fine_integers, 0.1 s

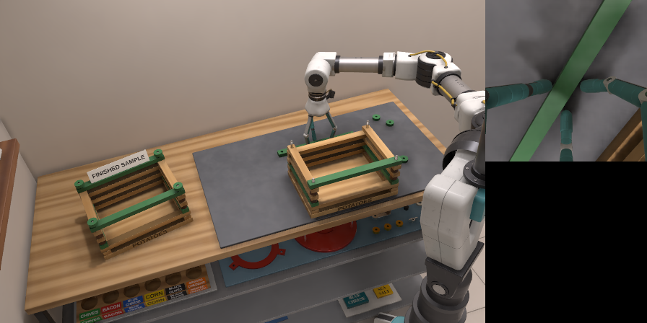R 618 -282 32, 0 0 -100, -84 54 0, 39, tips 0 -26 199, 22 13 199, -22 13 199. Base. Camera -151 800 1144, 55 -50 -66, -74 -67 -11
61843,-28194,3173,-15059,27552,18,3896,0,-2604,19947,2204,1335,19912,-2223,1317,19918,0,0,0

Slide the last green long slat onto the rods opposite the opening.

61909,-28158,2224,-15063,27544,9,3903,0,-2617,19950,2216,1333,19906,-2148,1328,19908,2,-7,-1
